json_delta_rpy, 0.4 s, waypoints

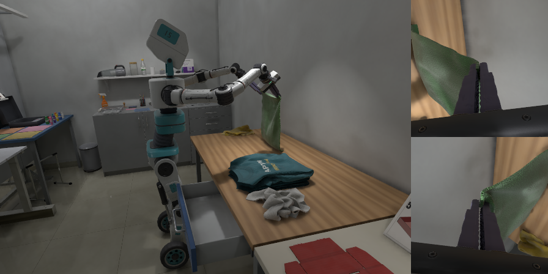R 715 -229 1176, 67 34 -66, -73 15 -66, 4. L 722 18 1174, 68 -27 -68, 72 8 69, 4. Base. Camera -79 -1556 1381, 22 93 -29, 97 -24 -5

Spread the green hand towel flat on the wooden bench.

{"right": {"position": {"x": -54.4, "y": -4.3, "z": -48.1}, "rotation": {"roll": -0.3, "pitch": 4.5, "yaw": 0.8}, "grip": 0.04}, "left": {"position": {"x": -53.4, "y": 6.7, "z": -48.4}, "rotation": {"roll": -0.1, "pitch": 4.8, "yaw": -0.2}, "grip": 0.04}}
